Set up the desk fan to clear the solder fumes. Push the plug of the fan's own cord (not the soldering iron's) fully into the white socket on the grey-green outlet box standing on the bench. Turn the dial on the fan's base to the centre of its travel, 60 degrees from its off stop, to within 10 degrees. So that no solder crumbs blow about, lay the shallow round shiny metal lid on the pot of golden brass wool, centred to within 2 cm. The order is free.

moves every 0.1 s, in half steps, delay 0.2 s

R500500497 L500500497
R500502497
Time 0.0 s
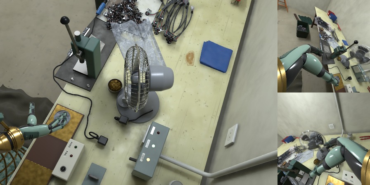C565 R452694319511541591595521479080t513490603i518589604m503590605e386661318 L365693399578536448465457417081t513510603i518411604m503411605e278693379

R503506503501500501500
R508516509501498504500
R513526515501496507500
R517538522501498510500
R521552527501498513500
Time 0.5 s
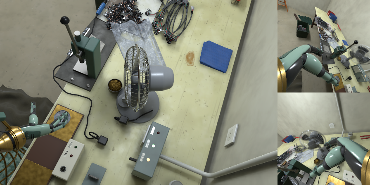C565 R454697321509540591595524480080t513490603i518589604m503590605e389661319 L365693399578536448465457417081t513510603i518411604m503411605e278693379

R521564529503498516500
R518578529505500520500e557516524
R515592529503504524500
R511602525501506526500
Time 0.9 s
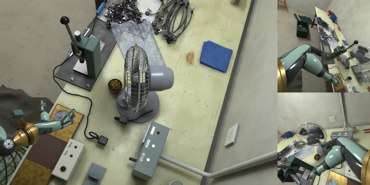C565 R458709328503539592592534482080t513490603i518589604m503590605e399663322 L365693399578536448465457417081t513510603i518411604m503411605e278693379

R508610517497512524500
R507610502482520519500e540530523
R509590486466524510500e510518520
R510562475455524500500e486506521
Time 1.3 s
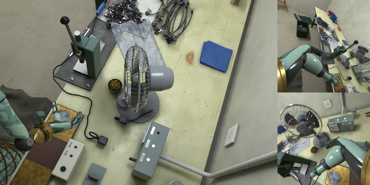C565 R461733333503541591583550475080t513490603i518589604m503590605e412669326 L366693399578536448465457417081t513510603i518411604m503411605e278693379

R507542469451522496500e471500521
R502530463449522497500e464500519
R495524456446524500500e461498519
R484520450445526504500e462500518
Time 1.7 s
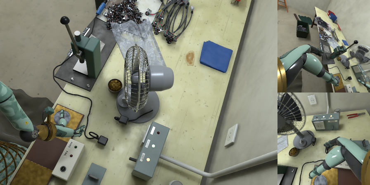C565 R464747327517569571575537446080t513490603i518589604m503590605e408670330 L365693399578536448465457417081t513510603i518411604m503411605e278693379

R471518450446526508500e462500518
R456522475457520512500e467502514
R455532527486504515500
R467536580516486512500e504498499
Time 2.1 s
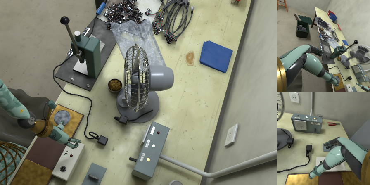C565 R459752316524591534562513422080t513490603i518589604m503590605e400670333 L365693399578536448465457417081t513510603i518411604m503411605e278693379

R485528605534476502500e517498492
R494514607541476492500e523498490
R499498595538480485500e525498489
R503488581531486480500e523498490
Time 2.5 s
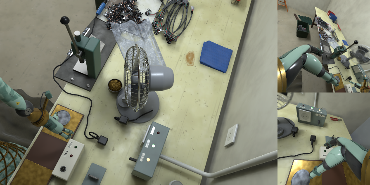C565 R453759335515587547569525432080t513490603i518589604m503590605e401670333 L365693400578536448465457417081t513510603i518411604m503411605e278693379

R504482564525494477500e523500490
R503480545518500478500e520500490
R503482530510506481500e519502491
R501484516502510482500e517502492
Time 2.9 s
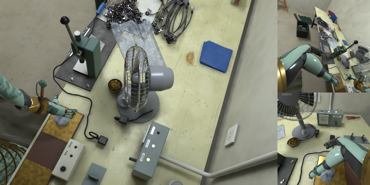C565 R453756352522573565578527443080t513490603i518589604m503590605e405669330 L365693399578536448465457417081t513510603i518411604m503411605e278693379

R496486504497512484500e516502494
R492490494491514490500e514502495
R489494485486516494500e513502496
R484498479485514498500e511502498
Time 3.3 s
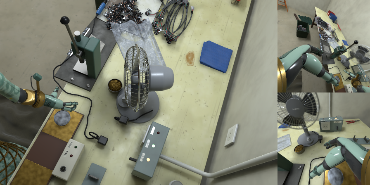C565 R453752356536569562576517438080t513490603i518589604m503590605e409669328 L365693399578536448465457417081t513510603i518411604m503411605e278693379

R480500478482514500500e511502498
R480502478481512503500e510504496
R480502478483510505500e509502498
R480502481484508506500e507502499
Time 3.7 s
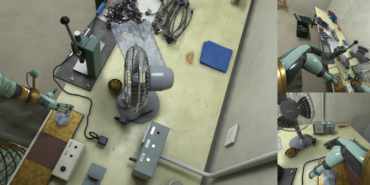C565 R449752351543576548569507428080t513490603i518589604m503590605e411669326 L365693399578536448465457417081t513510603i518411604m503411605e278693379

R481502482487508506500e507502499
R484502485490506507500e506502500
R489500488493504504500e504502502
R493500493496502501500
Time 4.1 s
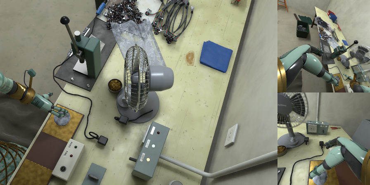C565 R445753347542583537564501423080t513490603i518589604m503590605e412669326 L365693399578536448465457417081t513510603i518411604m503411605e278693379

hold
hold
hold
hold
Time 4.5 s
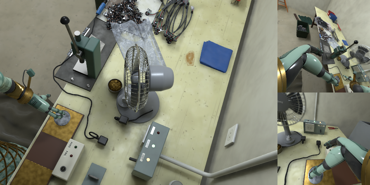C565 R444753346541585534563500423080t513490603i518589604m503590605e412669326 L365693399578536448465457417081t513510603i518411604m503411605e278693379

hold
R500500494
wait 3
R500504497 L500502497
R500514497e503516503 L500512497e504514502
R499528499e503530500 L499528499e504530502
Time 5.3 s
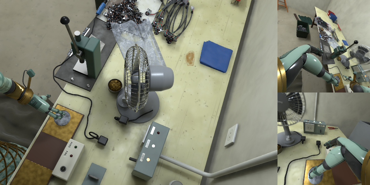C565 R444753346541585534563500423080t513490603i518589604m503590605e412669326 L365693399578536448465457417081t513510603i518411604m503411605e278693379

R499540499e503542503 L499542499e503542503
R500550497e502548511 L499550496e500546503
R500550497e502548511 L499548496e500544503
R500542497e501542504 L500542497e503542503
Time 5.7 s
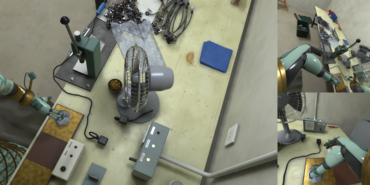C565 R444760346541585534563500423080t513490603i518589604m503590605e413677327 L365700400578536448465457417081t513510603i518411604m503411605e277701379

R500538497e500540500 L500538497e506540503
R500538497e500542500 L499538496e504540502
R499542499e501544501 L499542496e504542502
R499544499e503546503 L500544497e504544502
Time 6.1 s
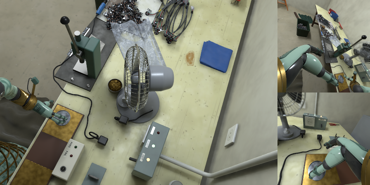C565 R444770346541585534563500423080t513490603i518589604m503590605e412686327 L365710400578535448465457417081t513510603i518411604m503411605e277710379

R500540497e500542500 L500540497e506542503
R500530497e499536493 L500530497e508538503
R500516497e500522492 L500516497e507524502
Re501508499
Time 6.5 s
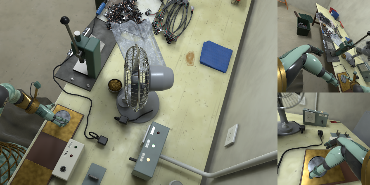C565 R444779346541585534563500423080t513490603i518589604m503590605e412695326 L365719399578536448465457417081t513510603i518411604m503411605e278719379

hold
hold
hold
hold
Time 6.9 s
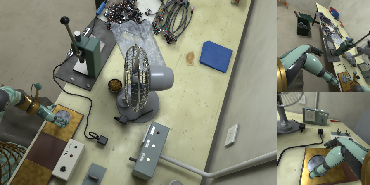C565 R444780346541585534563500423080t513490603i518589604m503590605e412696325 L365720399578536448465457417081t513510603i518411604m503411605e278720379

Ri499500500m500493500
Ri497500500m500474495
Ri496500500m501455478
Ri496500500m502457461
Rm501474464
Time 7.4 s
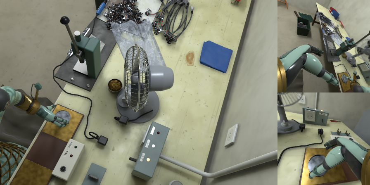C565 R444780346541585534563500423078t513490603i516589604m504572603e412696325 L365720399578536448465457417081t513510603i518411604m503411605e278720379

Rm500491482
Rm500498494
Rm500499496
R499504499
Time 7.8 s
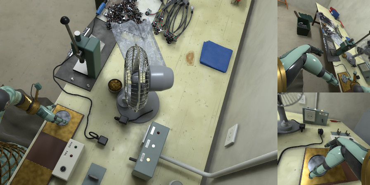C565 R444780346541585534563500423060t513489603i513588604m505537566e412696325 L365720399578536448465457417081t513510603i518411604m503411605e278720379

R499516499
R499528499499500501500
R499540499
R500546497
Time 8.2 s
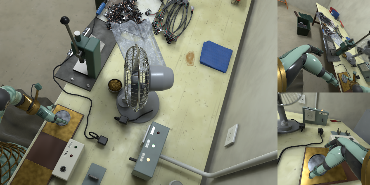C565 R444782346541585533563500423060t513489603i513588604m505536562e413698328 L365720399578536448465457417081t513510603i518411604m503411605e278720379

R500538497
R500526497
R499514496501500501500
hold
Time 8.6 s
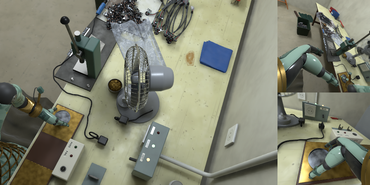C565 R444791346541585533563499423060t513489603i513588604m505536562e414705335 L365720400578536448465457417081t513510603i518411604m503411605e278720379

hold
Ri500502499
Rt499505501i499495501
hold
Ri499495500
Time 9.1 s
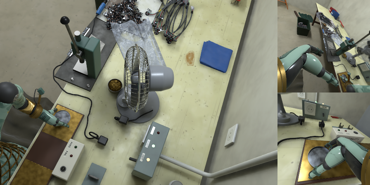C565 R444792346541585533563500423060t513489603i513587604m505536562e415705335 L365720399578536448465457417081t513510603i518411604m503411605e278720379

Rt499508501i500497500
Ri500499499
Rt499507500i500500499
Rt499504501i500502499
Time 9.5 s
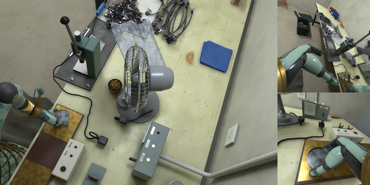C565 R443792345541585533563500423051t514494604i513580606m505536562e415705335 L365720399578535448465457417081t513510603i518411604m503411605e278720379

Rt499508502i500498501m500500498
R501500499t499510502i500495501m500500497
R503484500
R503464500t498507501m500500497
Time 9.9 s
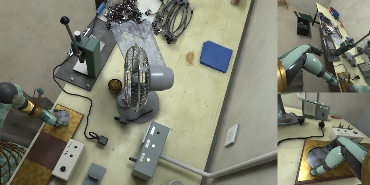C565 R443792345540585533563500423049t514497605i513581606m505536561e415704335 L365720399578535448465457417081t513510603i518411604m503411605e278720379

R506444500500498500500t500506501i500494501
R514434506501494499500m500500497
R540450526501484499500
R564476544500474500500
